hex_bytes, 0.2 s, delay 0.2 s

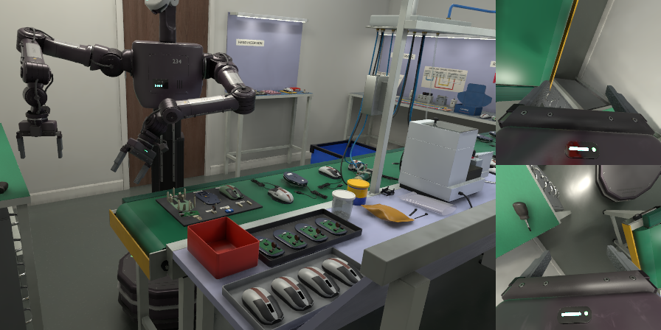R -706 450 1332, 0 100 0, 97 0 23, 110. L -403 501 1315, -42 79 -44, -45 -60 -66, 110. Base. Camera 642, 2 32 95, 100 -6 0

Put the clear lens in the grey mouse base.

7FC8057FF800800800000A1E5E271CA157F1908000800800800
